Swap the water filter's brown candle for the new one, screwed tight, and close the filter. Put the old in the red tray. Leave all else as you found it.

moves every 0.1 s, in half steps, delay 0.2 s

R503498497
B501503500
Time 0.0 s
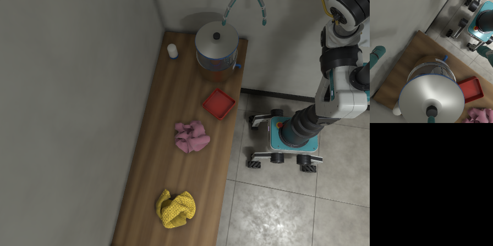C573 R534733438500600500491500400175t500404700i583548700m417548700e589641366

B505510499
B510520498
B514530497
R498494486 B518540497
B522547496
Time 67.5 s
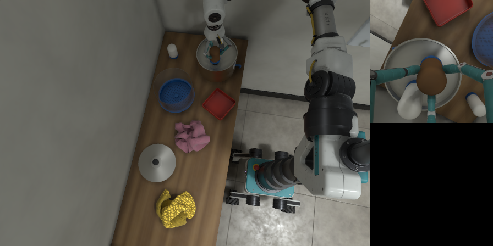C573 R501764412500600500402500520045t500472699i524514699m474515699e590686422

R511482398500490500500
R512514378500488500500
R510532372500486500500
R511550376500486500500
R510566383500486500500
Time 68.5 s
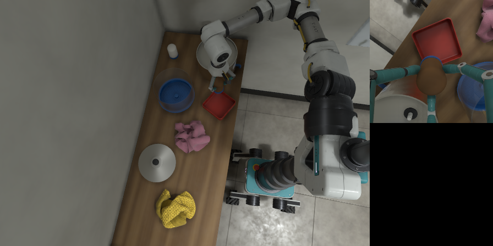C573 R504778373500600501400500504045t500472699i524514699m474515699e579707420

R505560463
R504538480500498500500
hold
hold
hold
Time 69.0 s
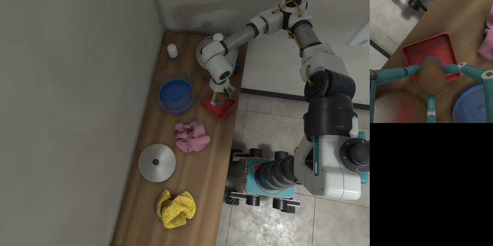C573 R505790365500600500400500500044t500472699i524514699m474515699e576715417

hold
hold
hold
Ri475486491m525484491
R499498498
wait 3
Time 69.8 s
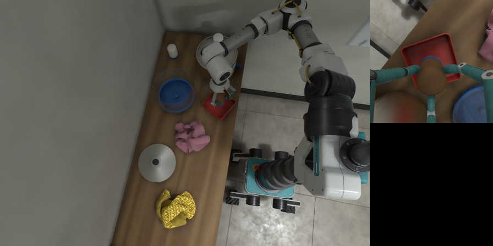C573 R505790365500600500400500500045t500472699i524515699m474515699e576716417

hold
R503514497
R503532497
R505550496
R503554497501500502500
R503550497
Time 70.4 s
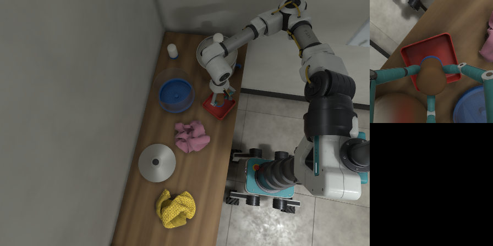C573 R505793365500600500400500500045t500472699i524515699m474515699e576717417

R503538497
R501522497
R501510497
hold
hold
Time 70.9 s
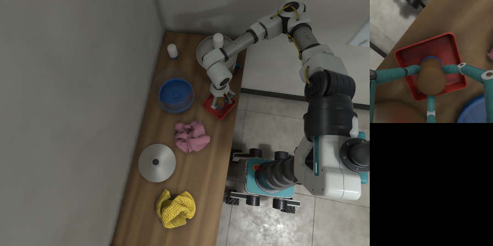C573 R505802365500600500400500500045t500472699i524515699m474515699e577720416

hold
Rt500514496i482489494m520488494
Rt500505499i494496498m507496498
Rt500499500i501500500m499500500
Rt500499500i501501500m499501500
Rt500498500i501501500m499501500
Rt500498500i501501500m498501500
Rt500494500i505503500m495503500
Rt500490500i510505500m491505500
Rt500491500m493504500
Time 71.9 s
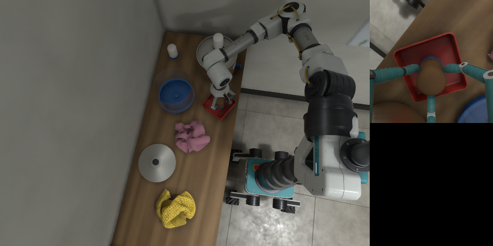C573 R505802365500600500400500500053t500467699i527517699m470517699e577720416

Rt500494501
hold
Ri501500501
R501494497
R501478497
R502456499
R496424506500502500500
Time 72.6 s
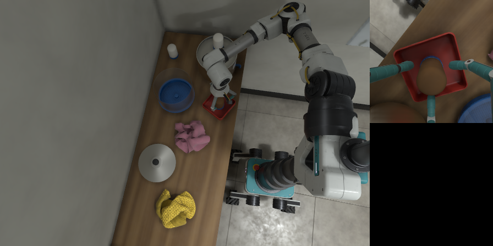C573 R505802365500600500400500500072t500458700i537521700m464521699e577719416

R486400517501508502500
R466398542504518505500
R449408567505530506500
R436424586506538508500
R428434597507542510500
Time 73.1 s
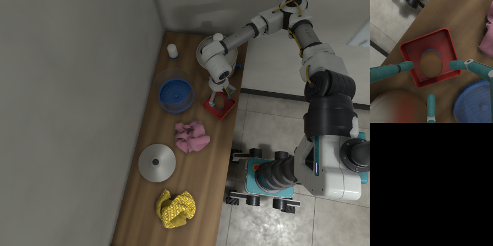C573 R502787369498600502400498506072t500458700i537521700m464521699e576713418

R422446604506544513500
R421456607506544513500
R418470610506544513500
R417480611504544514500
R417490611505544515500
